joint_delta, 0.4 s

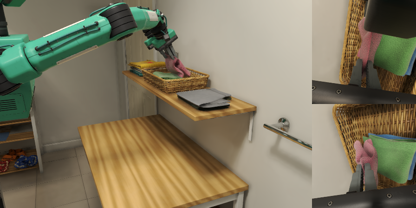R joints 112 12 -104 69 91 -63 -33, 788 10 505, 54 17 -83, -84 0 -54, 5. L joints 96 25 -77 76 74 -77 -42, 791 100 500, 52 -18 -83, -85 -1 -53, 9. Torso joints 720. Base. Camera 228 -1192 679, 34 89 -30, 93 -37 -2

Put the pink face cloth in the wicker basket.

R488513501541505487525495 L481514500535515481521497 B500500500
